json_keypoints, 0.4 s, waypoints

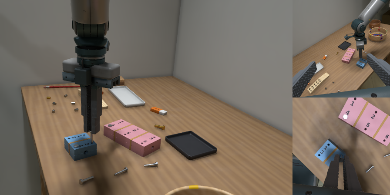R 552 -466 76, 0 -2 -100, 0 -100 2, 11. L 602 -125 414, 20 -86 -47, -98 -19 -7, 128. Camera 11 -798 392, 89 32 -34, 36 -93 7
{"right": {"points": [552.1, -464.1, 196.2, 552.2, -450.7, 76.0, 552.3, -481.3, 76.5]}, "left": {"points": [578.0, -21.7, 470.7, 529.4, -138.9, 409.2, 674.4, -111.1, 419.6]}}

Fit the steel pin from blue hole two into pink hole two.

{"right": {"points": [551.6, -464.3, 205.5, 551.4, -456.1, 85.4, 551.4, -476.1, 85.7]}, "left": {"points": [577.9, -21.5, 470.5, 529.4, -138.7, 409.0, 674.4, -110.8, 419.6]}}
